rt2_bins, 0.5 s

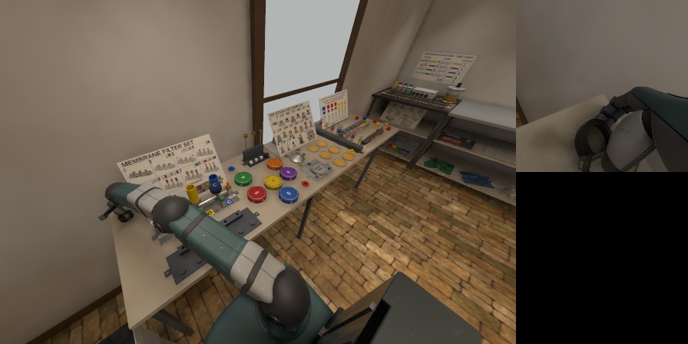R 779 322 20, 0 0 -100, 92 39 0, 53, tips 15 13 124, 24 80 125, 6 81 125. Base. Head -38 41. Camera 7 121 709, 60 -47 -65, -62 -79 0

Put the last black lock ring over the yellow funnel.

0 119 114 211 127 127 126 155 128 128 128 128 129 129 128 128 128 128 128 128 128 128
